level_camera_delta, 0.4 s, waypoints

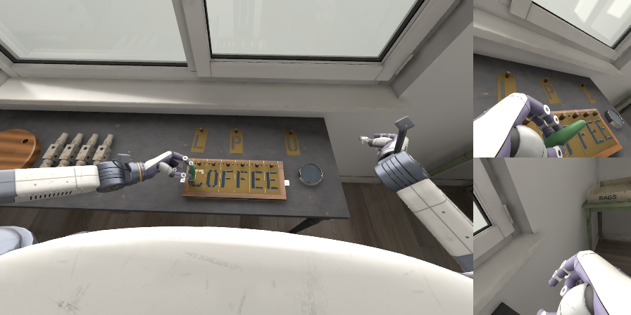R 431 482 352, -15 64 75, 98 0 19, 21, tips 15 22 124, 15 72 125, 6 43 74, -10 40 66, -22 39 60. L -157 559 269, 87 44 -22, -18 -13 -97, 14, tips 15 -31 124, 25 -60 126, 5 -62 125, -10 -43 56, -22 -42 51. Base. Head 4 60. Camera 1439, 0 87 50, 100 0 0

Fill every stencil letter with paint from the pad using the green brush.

R500501500500500500501t500500500i500500500m500500500r500500500l500500499 L499508517500500500486t503480493i497512495m500509496r500500500l501501500 B500500500 E501500
